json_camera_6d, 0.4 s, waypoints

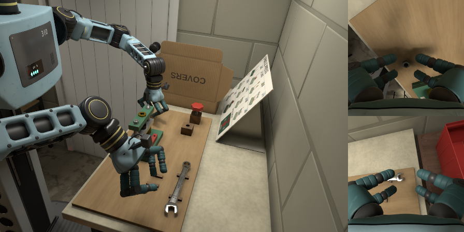R -38 161 577, 63 73 26, -37 58 -73, 36, tips 19 -26 111, 19 26 110, -19 26 111, -19 -26 111. L -92 -5 1064, -7 85 52, 75 39 -54, 30, tips 19 23 109, 19 -23 109, -19 -24 109, -19 24 109. Base. Camera 1443, 7 -85 -52
{"right": {"position": [-0.038, 0.161, 0.577], "rotation": [0.683, -0.359, -0.636, -0.371, 0.580, -0.725], "gripper": 0.036, "thumb": [0.019, -0.026, 0.111], "index": [0.019, 0.026, 0.110], "middle": [-0.019, 0.026, 0.111], "ring": [-0.019, -0.026, 0.111]}, "left": {"position": [-0.092, -0.005, 1.064], "rotation": [0.661, -0.350, 0.664, 0.747, 0.392, -0.538], "gripper": 0.030, "thumb": [0.019, 0.023, 0.109], "index": [0.019, -0.023, 0.109], "middle": [-0.019, -0.024, 0.109], "ring": [-0.019, 0.024, 0.109]}, "base": [0.000, 0.000, 0.000]}

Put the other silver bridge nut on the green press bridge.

{"right": {"position": [-0.030, 0.183, 0.561], "rotation": [0.686, -0.536, -0.492, -0.208, 0.504, -0.838], "gripper": 0.036, "thumb": [0.019, -0.026, 0.111], "index": [0.019, 0.026, 0.110], "middle": [-0.019, 0.026, 0.110], "ring": [-0.019, -0.027, 0.111]}, "left": {"position": [-0.092, -0.005, 1.064], "rotation": [0.661, -0.350, 0.664, 0.747, 0.392, -0.538], "gripper": 0.029, "thumb": [0.019, 0.022, 0.109], "index": [0.019, -0.023, 0.109], "middle": [-0.019, -0.023, 0.109], "ring": [-0.019, 0.023, 0.109]}, "base": [0.000, 0.000, 0.000]}
